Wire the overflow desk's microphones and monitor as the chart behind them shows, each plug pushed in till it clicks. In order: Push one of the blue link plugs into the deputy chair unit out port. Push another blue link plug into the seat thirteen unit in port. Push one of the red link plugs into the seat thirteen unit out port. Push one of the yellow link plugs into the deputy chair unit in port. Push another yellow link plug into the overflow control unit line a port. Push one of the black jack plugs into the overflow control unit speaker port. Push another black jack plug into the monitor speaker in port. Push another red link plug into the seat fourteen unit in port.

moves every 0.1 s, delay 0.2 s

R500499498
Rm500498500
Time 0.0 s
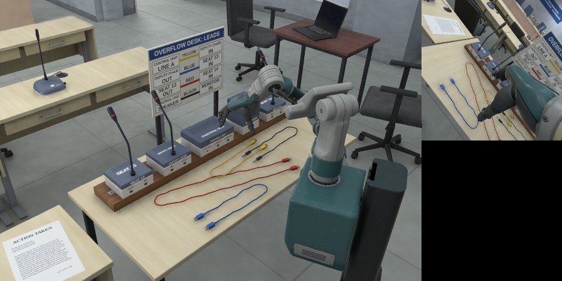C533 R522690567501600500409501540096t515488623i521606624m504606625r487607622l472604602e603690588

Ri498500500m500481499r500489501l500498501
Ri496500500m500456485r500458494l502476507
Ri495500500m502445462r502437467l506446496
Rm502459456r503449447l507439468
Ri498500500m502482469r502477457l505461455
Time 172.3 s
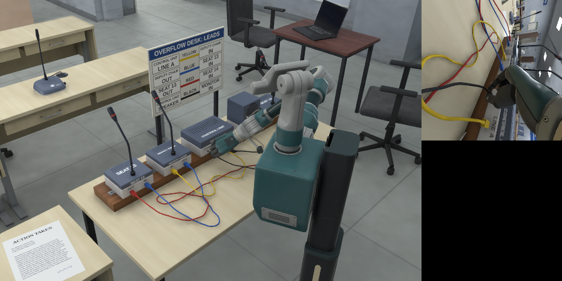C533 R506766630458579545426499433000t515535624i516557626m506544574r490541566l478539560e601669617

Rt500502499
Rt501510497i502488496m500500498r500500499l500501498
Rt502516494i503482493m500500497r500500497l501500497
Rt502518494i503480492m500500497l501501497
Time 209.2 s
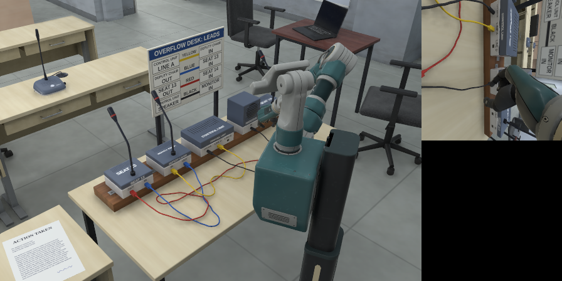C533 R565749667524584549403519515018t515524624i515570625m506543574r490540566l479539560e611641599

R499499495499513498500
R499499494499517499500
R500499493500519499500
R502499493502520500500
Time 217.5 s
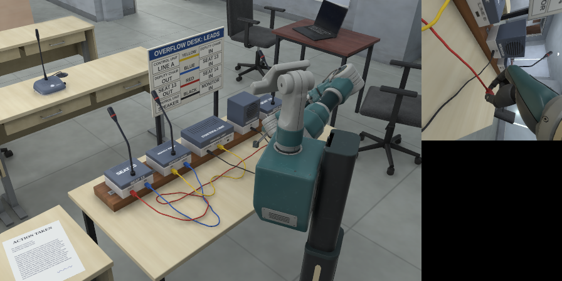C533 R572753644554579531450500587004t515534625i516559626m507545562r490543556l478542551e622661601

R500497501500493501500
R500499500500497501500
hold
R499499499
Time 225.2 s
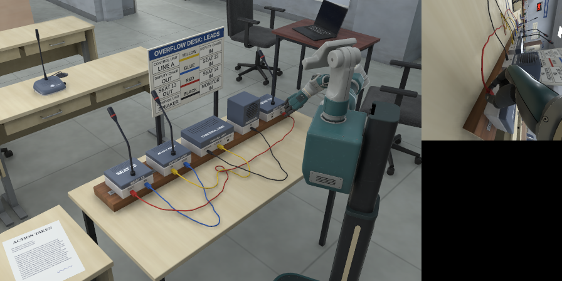C533 R597765722458584536435500424003t515534624i516559626m507545562r490544555l478542551e650684657

hold
hold
R500498498
hold
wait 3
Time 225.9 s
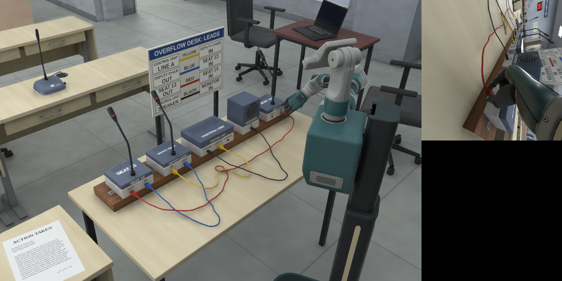C533 R597765723459584536435500424003t515534624i516560626m507545562r490544555l478542551e649684657

R501499499500503500500
R502498499500506500500
hold
R501498498500502500500
R500499498
hold
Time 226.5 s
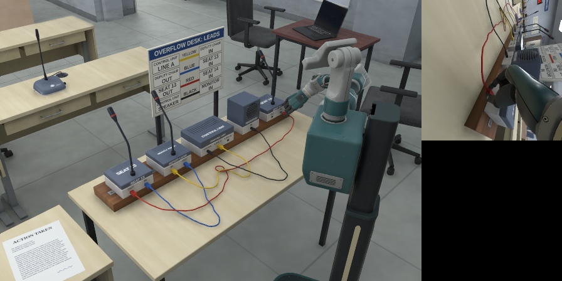C533 R598765723461584538431500428003t515534624i516560626m507545562r490544555l478542551e651684656

hold
hold
hold
R501499497
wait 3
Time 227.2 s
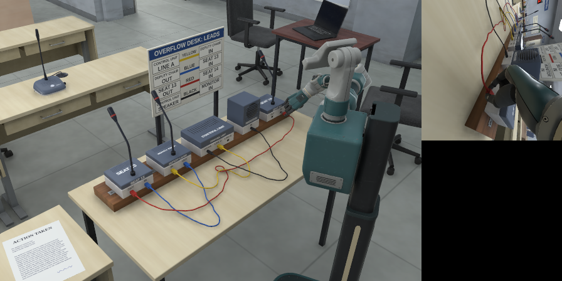C533 R598765723461584538431500428003t515534624i516560626m507545562r490544555l478542551e651684656

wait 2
R499498499500501500500
R499498500t500515495i502484494
R499498500t500514495
R498499500i503485495
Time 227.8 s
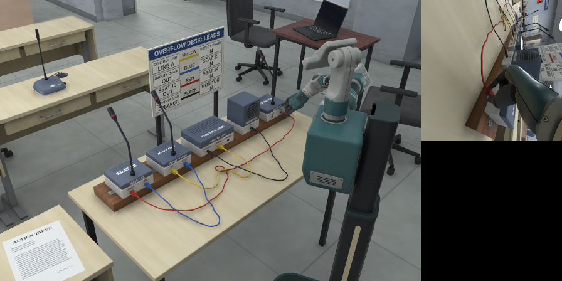C533 R598765723461584538430500428003t515534624i516560626m507545562r490544555l478542551e652684656

R497499501t501513496
R497499501i502486495
hold
hold
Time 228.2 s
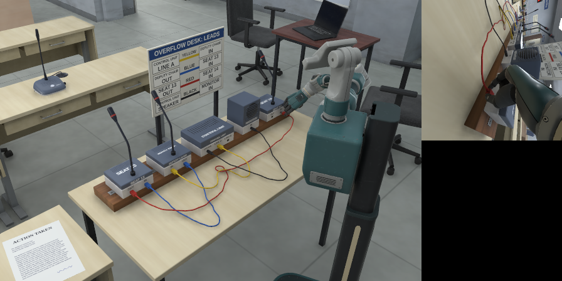C533 R597765724461584538430500428003t515534624i516560626m507545562r490544555l478542551e651684657

R500498499
hold
hold
R498499499
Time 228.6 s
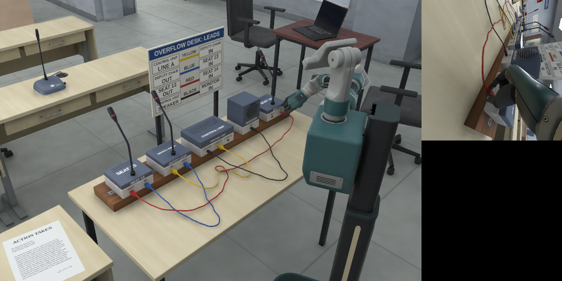C533 R597765724461584538430500428003t515534624i515560626m507545562r490544555l478542551e650684657

R497499501t502518494i503482493r500499500
R496499502501499500500t502521493i504479492
R496499503t502525490i505475489
R495499502500499500500t502528488i505472487
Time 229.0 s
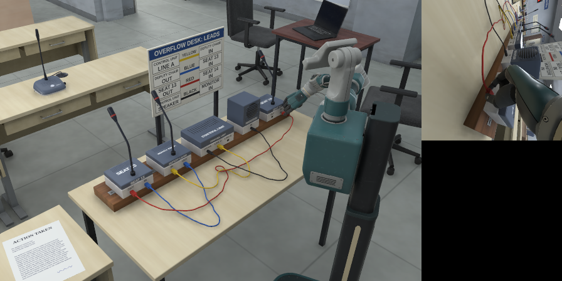C533 R597765725461584538430500428003t515534624i516559626m507545562r490543556l478542551e650684657

R495499502500499500500t502531485i505468484
Rt503534483i507465482
Rt504537480i508462478
R497499500t503536481
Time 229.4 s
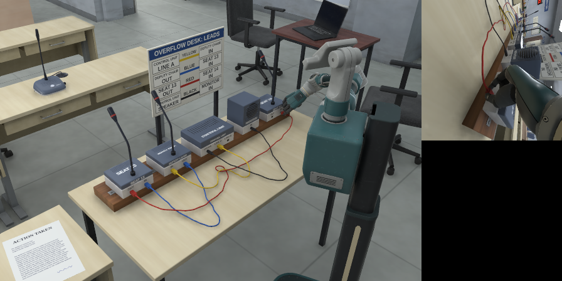C533 R596765725461584537432500427002t516535624i516560626m507545562r490543556l478542551e648685658

hold
hold
R495499502
R494499504500499501500
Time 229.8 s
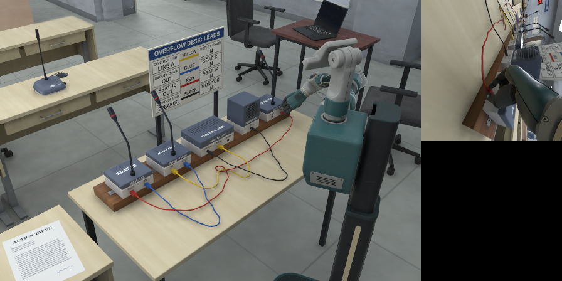C533 R596765725461584537432501427002t516536624i516560626m507545562r490543556l478542551e648685658

R493499505501498501500
R493499505
R493499504
R493500504500500500500
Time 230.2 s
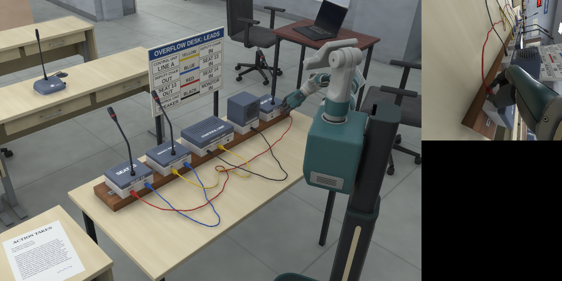C533 R596765726460584537433500426001t517536624i516560626m507545562r490543556l478542551e646685659

hold
hold
hold
R494499502501500501500
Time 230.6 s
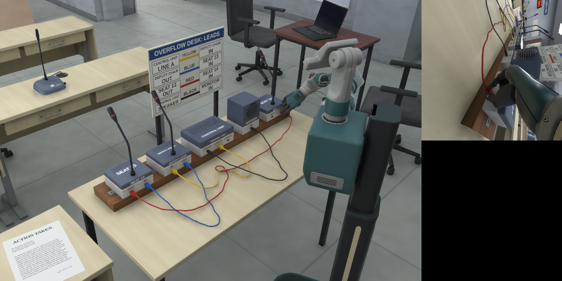C533 R595765727460584536434500425001t517536624i516560626m507545562r490543556l478542551e644686660

R492499504501499501500
R491500505
R490500505501499500500
R491500505
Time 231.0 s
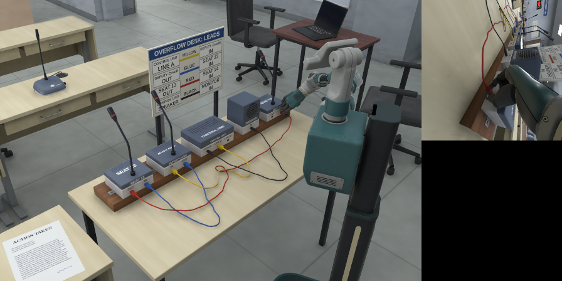C533 R595765727459584535435500424001t518537624i516560626m507545562r490543556l478542551e643686660

R491500505
hold
hold
R494500502t501533483i507462479
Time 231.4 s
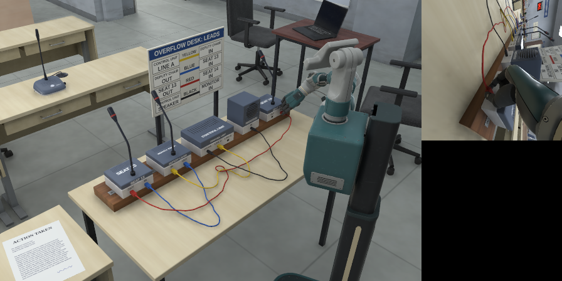C533 R595765727459584535435500424001t519537623i516561626m507545562r490543556l478542551e642687661

R496500500t501530486i507464482
R496500500t500528487i506466483
Rt500527488i506468485
Rt500526489i506469486
Rt500525489i505470486
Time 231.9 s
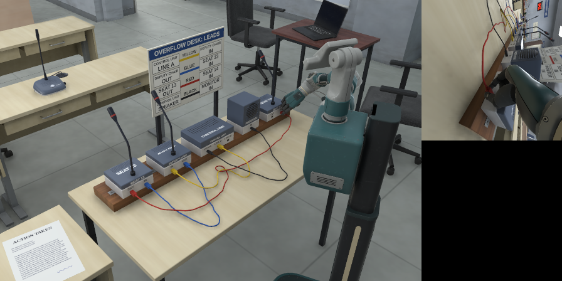C533 R595765727459584535435501424001t519537624i516561626m507545562r490543556l478542551e643686660

Ri506471487
R499499499500500500500
hold
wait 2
R499499498
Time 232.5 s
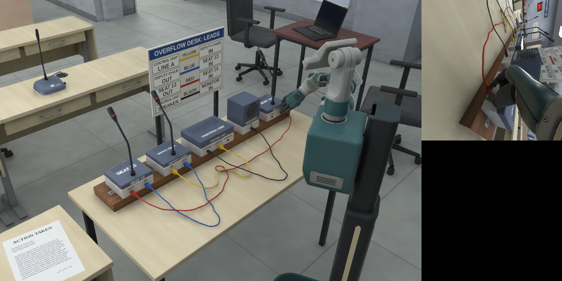C533 R595765727459584535436501424002t518537624i515561626m507545562r490543556l478542551e643686660

hold
R499499499500500500500
hold
R500499498
hold
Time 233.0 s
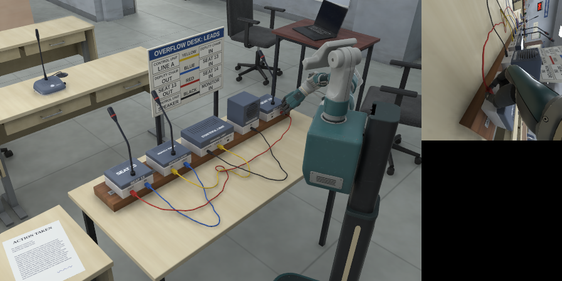C533 R595765727459584535435500424002t518536624i515561626m507545562r490543556l478542551e644686660

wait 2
Rt501520492i504476491
Rt500508497i501491497
Rt500499500i500501500
Rt500499500
Rt500498500i500501500
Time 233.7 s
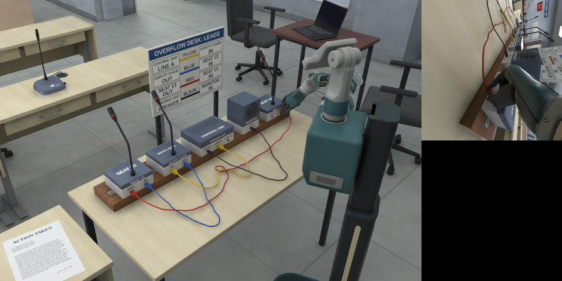C533 R595765727459584535435500424003t517536624i515562626m507545562r490543556l478542551e644686660

Rt500498500i500501500
Rt500495500i500504499m500500501r500500501l500500501
Rt499490500i500509498m500499505r500499504l500498504
Rt499485500i500513499m500499504l501497504
Rt498484500i500514500m500498508r500498506l500499504
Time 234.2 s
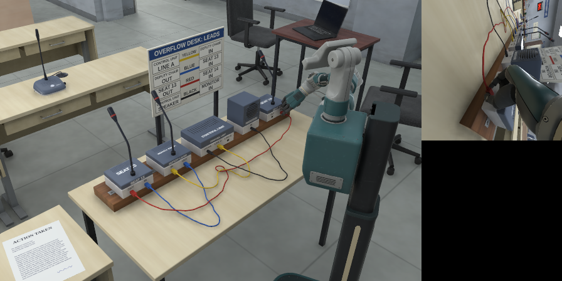C533 R595765727459584535435500424007t517533624i515565626m507545562r490543556l478542551e644686660

Ri500509500m500499507r500500504l501500502
Ri500504500r500500504l501500502
R500498498m499501503r500500502
Rr500500502l500500502
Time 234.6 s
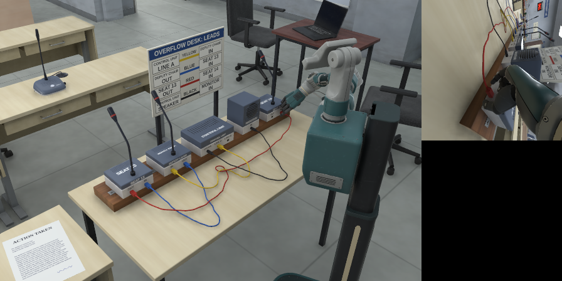C533 R595765727459584535435501424031t515516624i515580625m507543571r490541562l478540555e644686660

Rr500500502l500500502
Rm500500501
R500497497r500499501l500500502
R501482495500501501500
R504464492
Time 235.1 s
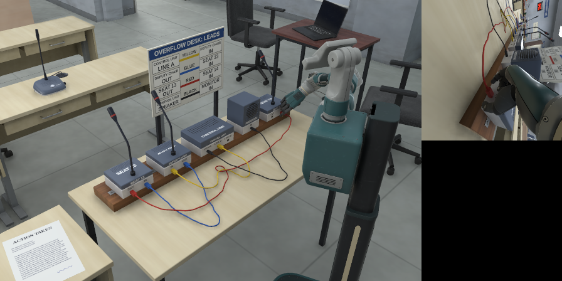C533 R595765727459584535435500424034t515513624i515581625m506544574r490541565l479539558e644686660

R512455485
R521458478
R527465472
R530470469
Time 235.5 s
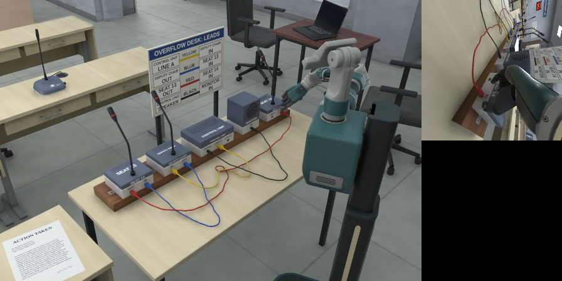C533 R597754724459584536435500424034t515513624i515581625m506544574r490540566l478539560e653683655

R527477471e531491473
R522482476500500500500e523495479
R515488482
R511491487
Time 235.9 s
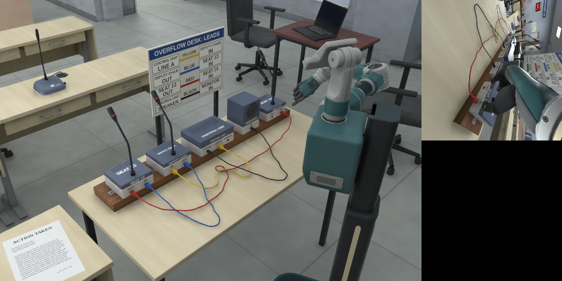C533 R608742713459584536435501424034t515513624i515581625m506544574r490540566l478539560e669677643

R505494492
hold
hold
hold
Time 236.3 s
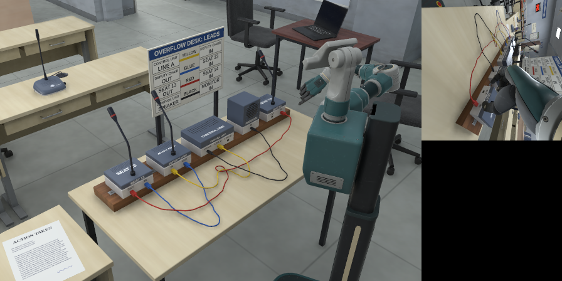C533 R613738708459584536435501424034t515513624i515581625m506544574r490540566l478539560e674675637

R500500499
R500500499
hold
hold
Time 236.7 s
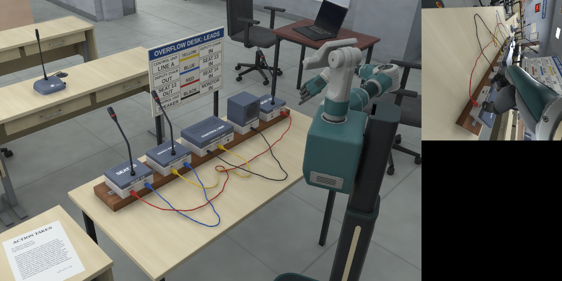C533 R613738708459584536435500424034t515513624i515581625m506544574r490540566l478539560e674675637

hold
hold
hold
hold
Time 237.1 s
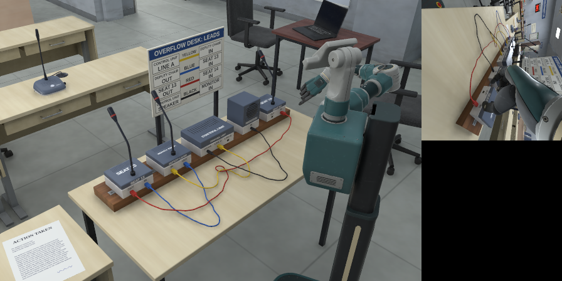C533 R613738708459584536435500424034t515513624i515581625m506544574r490540566l478539560e674675637

hold
hold
hold
hold
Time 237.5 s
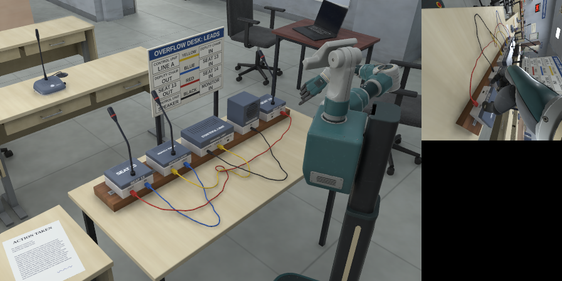C533 R613738708459584536435500424034t515513624i515581625m506544574r490540566l478539560e674675637

done
